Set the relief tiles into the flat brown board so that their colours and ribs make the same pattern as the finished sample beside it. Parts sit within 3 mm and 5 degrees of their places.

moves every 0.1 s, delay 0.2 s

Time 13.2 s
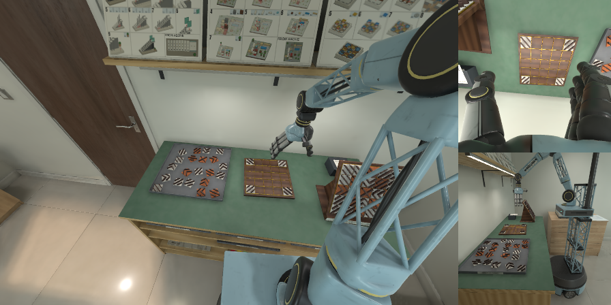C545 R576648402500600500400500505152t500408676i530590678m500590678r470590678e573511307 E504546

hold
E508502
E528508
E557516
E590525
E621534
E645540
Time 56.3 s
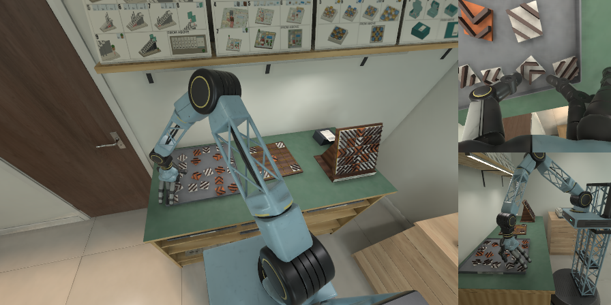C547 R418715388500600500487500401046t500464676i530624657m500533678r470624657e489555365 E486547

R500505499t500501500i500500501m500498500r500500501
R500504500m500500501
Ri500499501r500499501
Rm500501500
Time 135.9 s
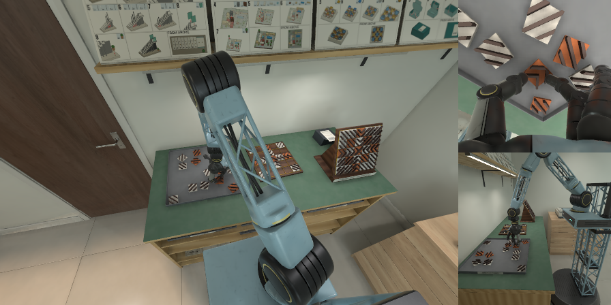C547 R482717403500600499563501578033t500475676i530614665m500531677r470614665e488543353 E486547

R523477504500499500500i500492505r500492505
R533480506500498500500i500492505r500492505
R544483507500498500500i500492504r500492504
R550486508500498500500
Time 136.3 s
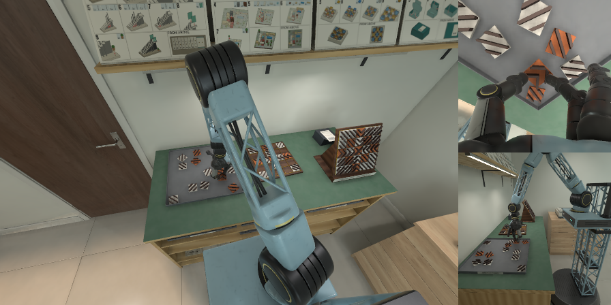C547 R488708405500600500562500578033t500475676i530605671m500531677r470605671e492537349 E486547

R553491509500498500500
R554496509500498499500i500496502r500496502
R554500509500498499500
R554500509500498499500
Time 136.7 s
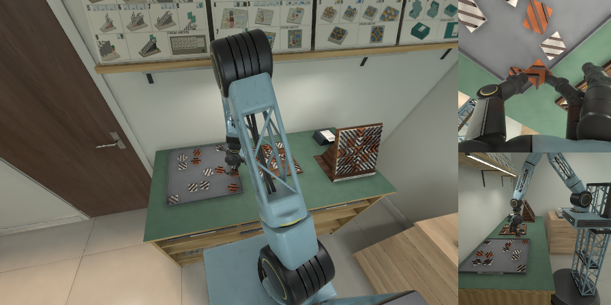C547 R508703408499600500560500580033t500475676i530598675m500531677r470598675e505532351 E486547

R554500509500498500500
R554500508500497500500
R553500508
R553500509500498499500
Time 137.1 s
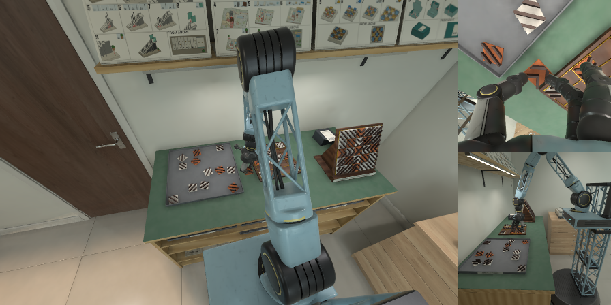C547 R530703412500600500557500582033t500475676i530595677m500531677r470595677e519532356 E486547

R553499509500498499500
R553500509500497500500
R554501508
R553503509500498500500
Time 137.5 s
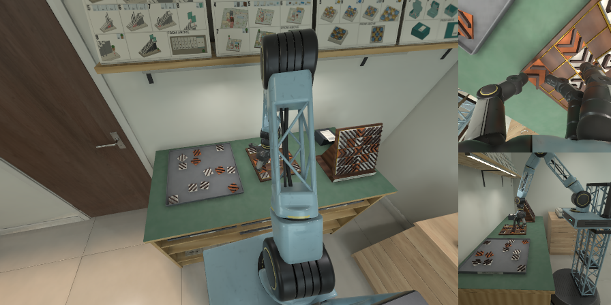C547 R552703416500600500554500584033t500475676i530595677m500531677r470595677e532533360 E486547

R548503508500498499500
R542503507501498499500
R533504505
R525506504501499500500
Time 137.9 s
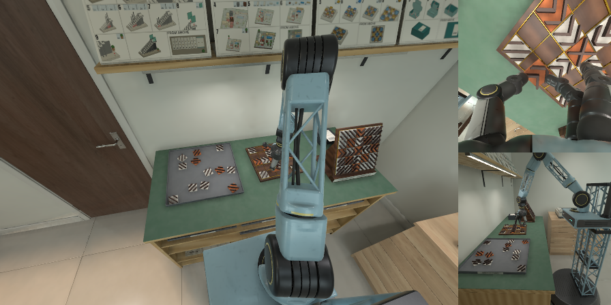C547 R572704419500600499551501586033t500475676i530595677m500531677r470595677e545536363 E486547

R515508503500499500500
R508507502
R503505501
R501505500
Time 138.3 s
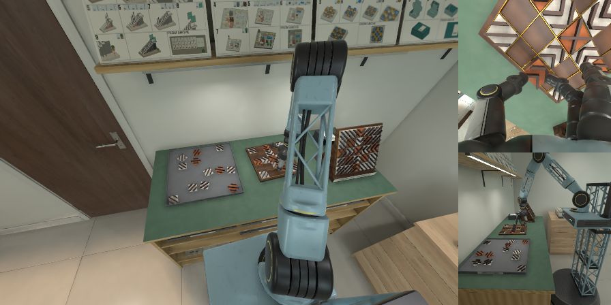C547 R581707421500600500550500587033t500475676i530595677m500531677r470595677e553539365 E486547

R501504499
R500503499
hold
hold
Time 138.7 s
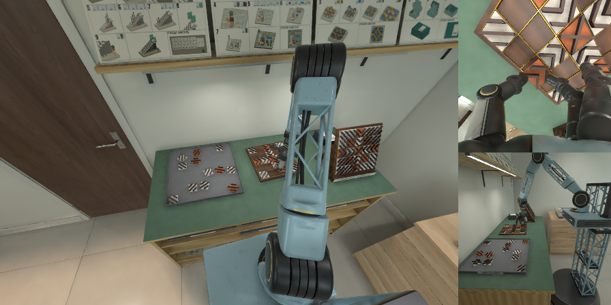C547 R582709421500600500550500586033t500475676i530595677m500531677r470595677e554540367 E486547

hold
R499504499501500501500
R498509497501499502500
R499511497
R499510499
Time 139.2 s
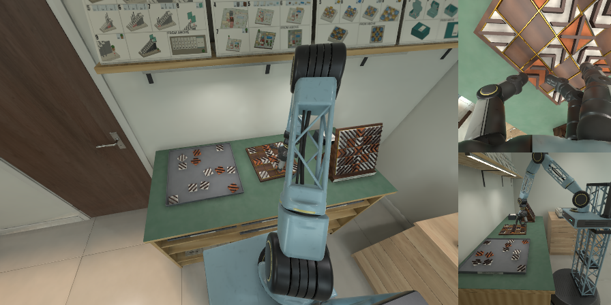C547 R582709421500600500550500587033t500475676i530595677m500531677r470595677e555541367 E486547

R499508500
R500507499
R500505500
hold
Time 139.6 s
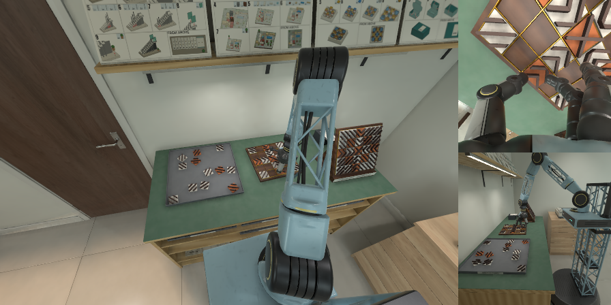C547 R581714420498600501549500587033t500475676i530595677m500531677r470595677e557543369 E486547

R499501500501500500500
hold
R500501500
hold
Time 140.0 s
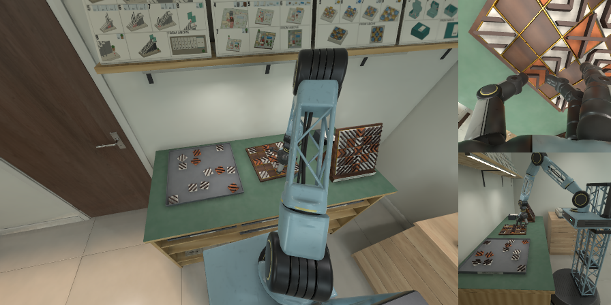C547 R581715420498600501549500587033t500475676i530595677m500532678r470595677e558544369 E486547

hold
Rt500503498i500508496m500492498r500508496
R500500500500500500500t500497500i500520488m500496500r500520488
Rt500492500i500521487m500499500r500521487
Rt500492500i500516489r500516489
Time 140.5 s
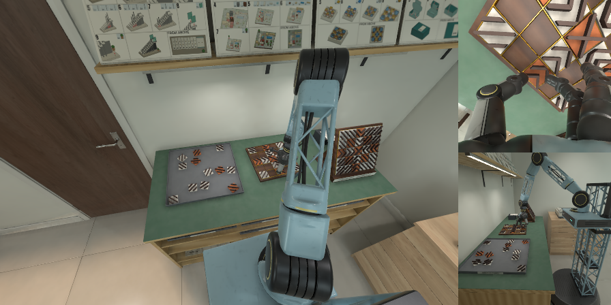C547 R581715420498600501550500587033t500475676i530599675m500532678r470599675e558543369 E486547

R499500500t500492500i500513490r500513490
R499498500t500494500i500509493r500509493
R500493500t500498500i500507495
R499487500r500503498
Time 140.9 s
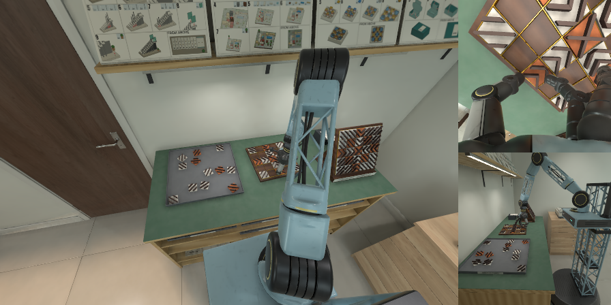C547 R581715420498600501550500587041t500467676i530620660m500531678r470620660e558543369 E486547

R495481498500499500500t500501500
R488478496500498500500
R478478491500497500500t500501500
R468483488499495500500
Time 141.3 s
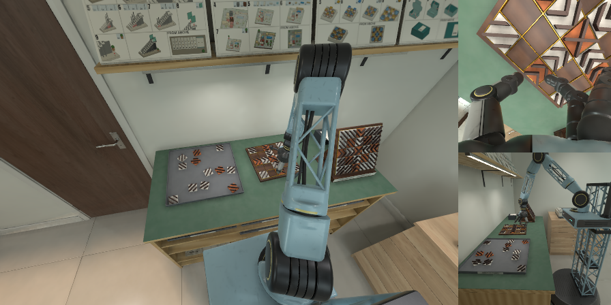C547 R580709420498600502549500587042t500466676i530624658m500531678r470625657e556540366 E486547

R458490485499493500500
R451496483499493499500
R448500481499492499500
R447500481500492500500
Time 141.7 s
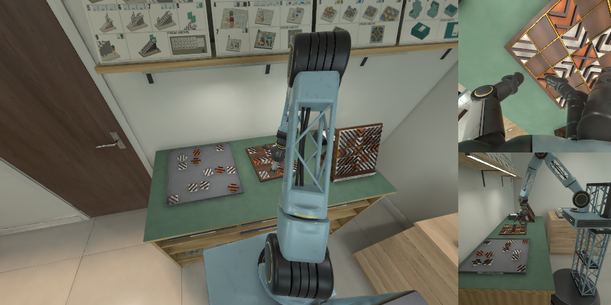C547 R566703415498600501542500591041t500466676i530623658m500531678r470625657e549533360 E486547

R448501481500492500500
R449500481499492500500
R447501481499492500500
R447503481499492500500
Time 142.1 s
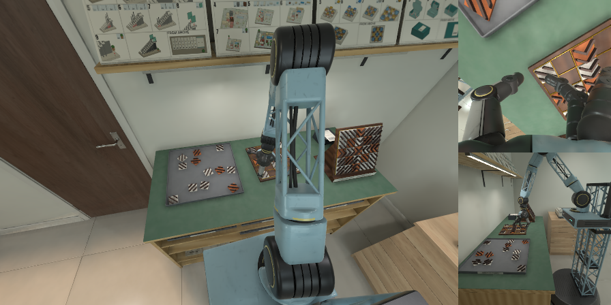C547 R545703407499600501532499595041t500466676i530623658m500531678r470625657e537530356 E486547

R449508481500492500500
R450511482500492500500
R453511483500493500500
R459508485499494500500
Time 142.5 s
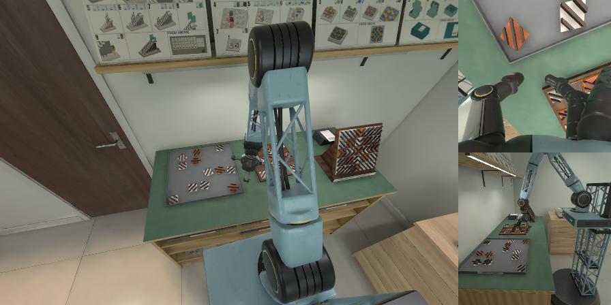C547 R524705399500600501521500598041t500466676i530623658m500531678r470625657e525528353 E486547

R468508488499495500500
R476508492500496500500
R485509495
R491507497
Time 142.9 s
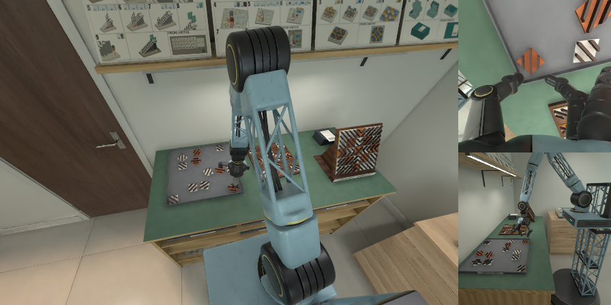C547 R508709393500600500513500599041t500466676i530623658m500531678r470625657e514530352 E486547

R497505499
R499502500
hold
hold
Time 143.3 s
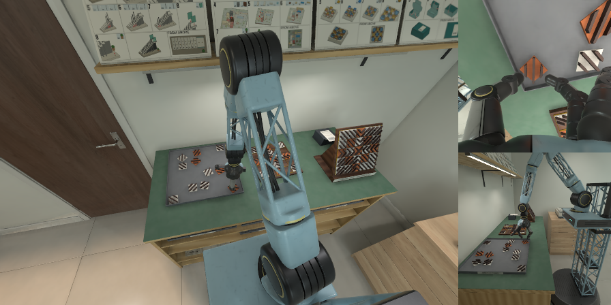C547 R505712392500600500512500599041t500466676i530623658m500531678r470625657e510532353 E486547

hold
R500503501500499500500t500503500m500497500
R500506501t500504500m500496500
R501509501t500504500m500496500
R501510501t500501500m500499500
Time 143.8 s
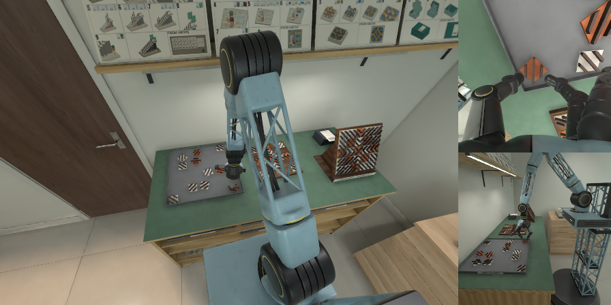C547 R505712392500600500511500599039t500468676i530623658m500530678r470625657e510533354 E486547

R501510500t500503499i500499500m500495499r500498501
R500509500500499500500t500501500i500501499m500500501r500499500
R499506500i500502498m500499500r500501499
R500503500t500503500i500503498m500496499r500499501
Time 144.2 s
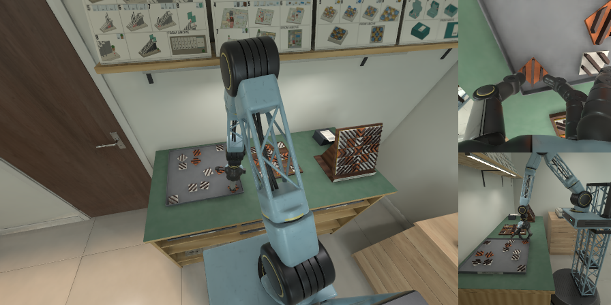C547 R505716392500600500511500599032t500471675i530621660m500526677r470623658e510536357 E486547

R500501500t500501500i500504496m500499500r500501499
Rt500501500i500502498m500497500r500499501
Rt500500501i500502498m500502501r500502499
hold
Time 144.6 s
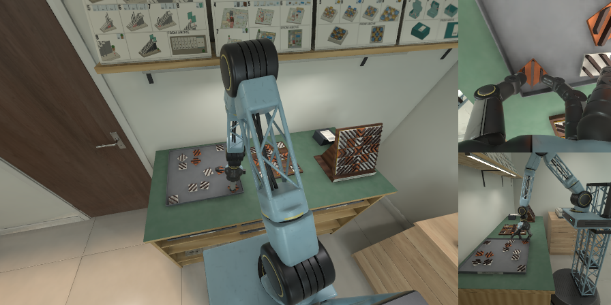C547 R505717392500600500510500600029t500472675i530623658m500524677r470623658e510537358 E486547

Rm500499500
Rt500504500m500495500
Rt500505500
Rt500505500m500496500
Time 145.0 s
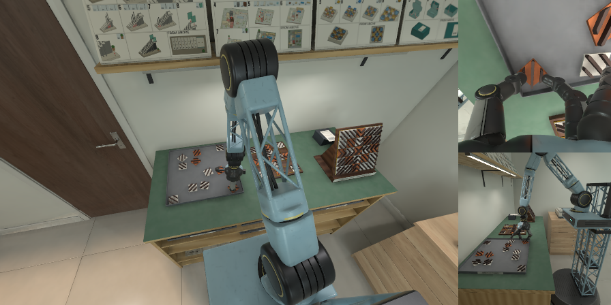C547 R505717392500600500510500600028t500472676i530624657m500524678r470624658e510537358 E486547

Rt500505500m500495500
Rt500501500
R500501500t500502499m500497499r500501499
Rt500505498i500497503m500493497r500499501
Rt500509497i500493506m500489496r500495504
Rm500488495r500491507
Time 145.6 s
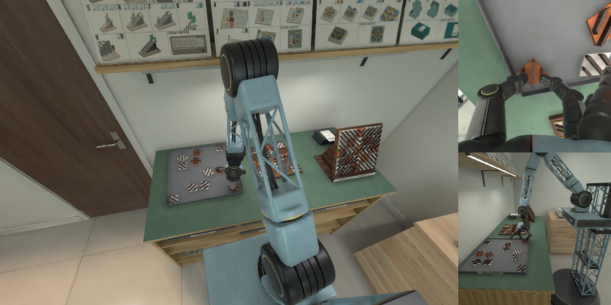C547 R505717392500600500510500600021t500475676i530624657m500520679r470623658e510537358 E486547

R500500500i500492506r500491507
R500494500i500492506r500492506
R501486500i500492506r500492505
R504479503500499501500i500492505r500492505
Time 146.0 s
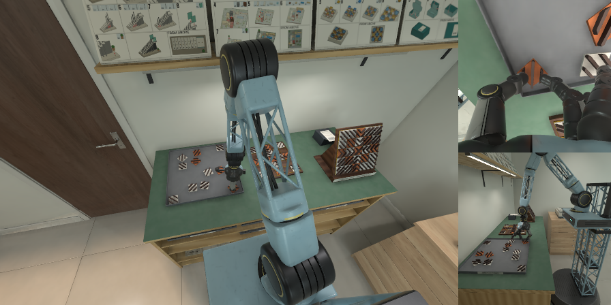C547 R505717392500600500510500600021t500476676i530617663m500520678r470615665e510537358 E486547

R510476508500496501500i500492505r500493505
R519478517500492500500i500492505r500492504
R527481525500489500500i500492505r500496502e519492496
R534485532500486500500r500500499e525497503
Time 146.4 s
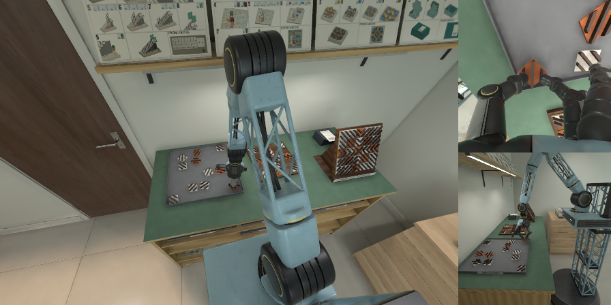C547 R507710394499600500507500600021t500476676i530607670m500520678r470606671e513532354 E486547

R540488537500484500500i500497501r500497501e531501509
R543493539500483499500e535506514
R543498539500483500500i500499500r500494503e535510517
R542500540500483500500i500497501r500495502e535512518
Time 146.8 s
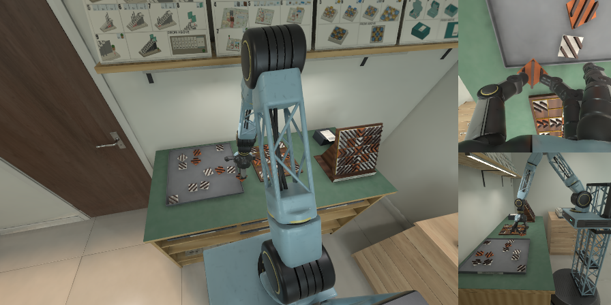C547 R519703406499600500488500599021t500476676i530599675m500520678r470602673e523530354 E486547

R542500539500483500500i500496502
R543500539501483500500
R543500539501483500500
R543500539501483500500
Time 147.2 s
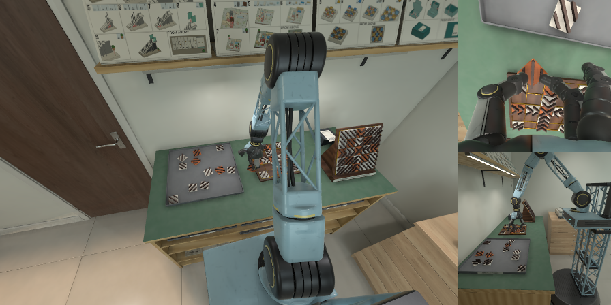C547 R536703422500600499465501594021t500476676i530597675m500520678r470595676e537534361 E486547

R542500539500482500500
R542500539501482500500
R542500539501483500500
R542502539501483500500
